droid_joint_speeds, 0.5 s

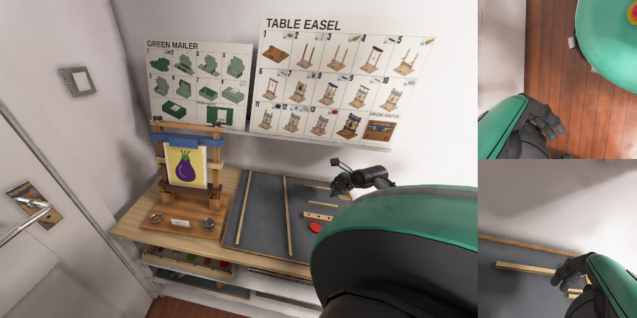R joints -44 42 56 99 42 -57 48, 253 -700 868, 19 7 -98, 35 -94 0, 48, tips 15 15 124, 24 78 125, 6 78 125, -10 41 66, -21 39 60. L joints -12 11 2 36 0 -25 -1, 4 360 399, -68 16 -72, -73 -9 67, 25, tips 15 -27 124, 21 -67 126, 4 -66 125, -12 -68 122, -27 -70 109. Torso joints 288. Base. Head -36 31. Camera 108 -53 1361, 65 -50 -57, -58 -81 5

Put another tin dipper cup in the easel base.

[0.29, 0.34, -0.12, -0.94, 0.33, 0.29, -0.34, 0.50, 0.000, 0.000, 0.000, 0.000, 0.000, 0.000, 0.000, 0.000, 0.000, 0.000, 0.000, 0.000, 0.000, 0.000, 0.000, 0.00, 0.00, 0.00, 0.01, 0.00, 0.00, 0.00, 0.74, 0.000, 0.000, 0.000, 0.000, 0.000, 0.000, 0.000, 0.000, 0.000, 0.000, 0.000, 0.000, 0.000, 0.000, 0.000, -0.001, 0.000, 0.000, 0.000, 0.00, 0.00]
